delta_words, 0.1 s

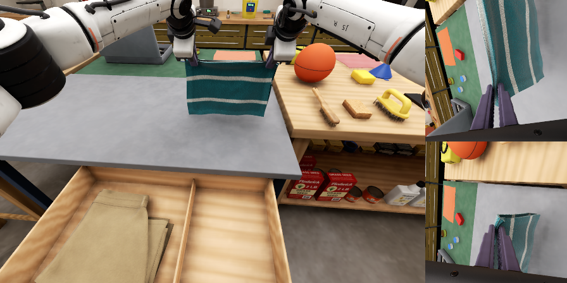R 192 221 624, 6 72 69, -7 70 -72, 7. L -64 222 649, 6 72 69, -7 69 -72, 9. Base. Head 6 43. Camera 1322, 0 68 73, 100 0 0

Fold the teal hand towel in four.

R right 0 tipaway 0 close 2 L right 0 tipaway 0 close 1 B500500500 E500500
